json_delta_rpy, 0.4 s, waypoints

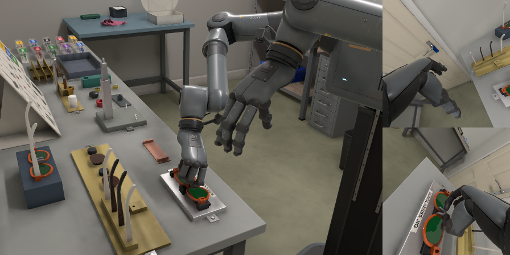R 543 -231 40, 25 -12 -96, 42 91 -1, 1, tips 17 33 107, 25 56 109, 6 44 68, -13 41 60. L 582 -19 292, 0 0 -100, -100 0 0, 96, tips 17 13 122, 29 -106 123, 6 -107 125, -18 -107 121. Camera 1063 381 618, -58 -67 -46, -76 64 2

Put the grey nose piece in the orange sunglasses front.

{"right": {"position": {"x": 0.8, "y": -0.3, "z": -1.9}, "rotation": {"roll": -0.2, "pitch": 0.3, "yaw": 0.0}, "thumb": {"thumb_x": 1.0, "thumb_y": 3.0, "thumb_z": -0.9}, "index": {"index_x": -0.1, "index_y": -3.6, "index_z": -1.8}, "middle": {"middle_x": 0.0, "middle_y": 0.0, "middle_z": -0.9}, "ring": {"ring_x": -0.1, "ring_y": 0.0, "ring_z": 0.1}}, "left": {"position": {"x": 0.8, "y": -0.3, "z": -0.5}, "rotation": {"roll": 0.0, "pitch": 0.1, "yaw": 0.1}}}
